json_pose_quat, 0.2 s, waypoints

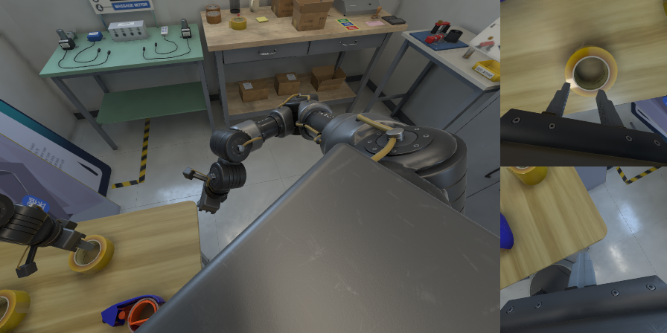R 415 -123 149, 36 35 -86, 70 -71 0, 0. L 576 221 112, 5 0 -100, 83 56 4, 46. Base. Camera 103 -50 758, 42 -39 -82, -69 -73 0
{"right": {"position": [0.415, -0.123, 0.149], "rotation": [0.098, -0.892, -0.368, -0.242], "gripper": 0.000}, "left": {"position": [0.576, 0.221, 0.112], "rotation": [0.021, 0.470, 0.882, 0.011], "gripper": 0.046}, "base": [0.000, 0.000, 0.000]}

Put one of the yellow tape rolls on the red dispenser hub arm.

{"right": {"rotation": [0.100, -0.891, -0.371, -0.243]}, "left": {"position": [0.554, 0.216, 0.086], "rotation": [0.033, 0.468, 0.883, 0.018]}}
